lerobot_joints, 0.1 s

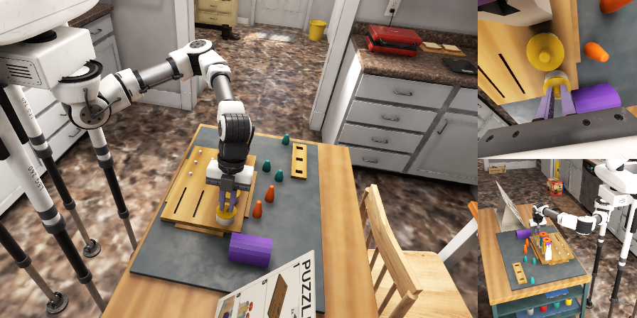R joints -47 103 89 115 72 75 23, 671 -134 78, -1 -21 -98, 100 -1 -1, 14. Torso joints 653. Base. Camera 748 -619 672, -9 75 -66, 98 17 7
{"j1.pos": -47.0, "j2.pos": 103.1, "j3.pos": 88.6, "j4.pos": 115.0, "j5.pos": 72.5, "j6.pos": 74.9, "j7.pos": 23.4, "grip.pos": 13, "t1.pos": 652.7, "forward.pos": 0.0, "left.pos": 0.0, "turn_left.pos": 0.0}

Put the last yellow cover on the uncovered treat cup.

{"j1.pos": -46.9, "j2.pos": 103.1, "j3.pos": 88.7, "j4.pos": 115.0, "j5.pos": 72.5, "j6.pos": 74.9, "j7.pos": 23.4, "grip.pos": 38, "t1.pos": 652.6, "forward.pos": -0.1, "left.pos": 0.0, "turn_left.pos": 0.0}
